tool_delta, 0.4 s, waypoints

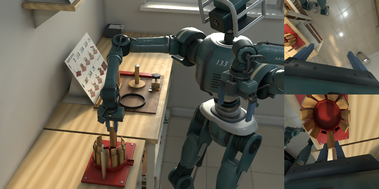R -122 1011 1354, 2 99 16, -99 0 16, 23. L 310 679 1023, 0 100 0, 59 0 -81, 110. Base. Camera 1158, 1 52 85, 100 -1 0

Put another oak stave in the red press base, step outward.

R499500512499499499477 L500500500 B500500500
